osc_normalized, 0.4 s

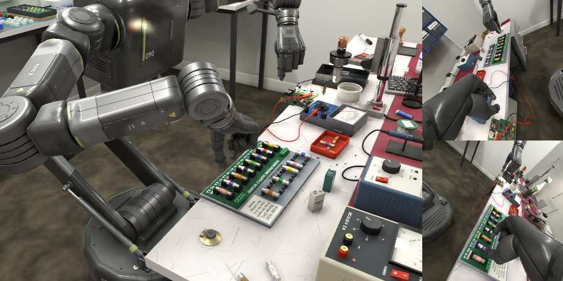R 440 -221 83, 0 0 -100, 8 100 0, 13, tips 15 27 124, 15 67 125, 7 44 73, -10 40 65, -21 39 59. L 391 203 111, 0 0 -100, -51 86 0, 3, tips 15 -34 125, 16 -59 125, 6 -44 74, -10 -40 66, -21 -39 60. Base. Camera 725 -779 516, -43 73 -53, 87 50 -1

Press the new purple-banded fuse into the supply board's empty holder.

[-0.095, 0.011, 0.245, 0.000, 0.000, 0.000, 0.71, 0.000, 0.000, 0.000, 0.000, 0.000, 0.000, 0.000, 0.000, 0.000, 0.000, 0.000, 0.008, 0.000, 0.000, 0.000, -0.002, -0.001, 0.001, 0.000, 0.000, 0.000, 0.94, 0.000, 0.000, 0.000, 0.000, 0.000, 0.000, 0.000, 0.000, 0.000, 0.000, 0.000, 0.000, 0.000, 0.000, 0.000, 0.000, 0.000, 0.000]
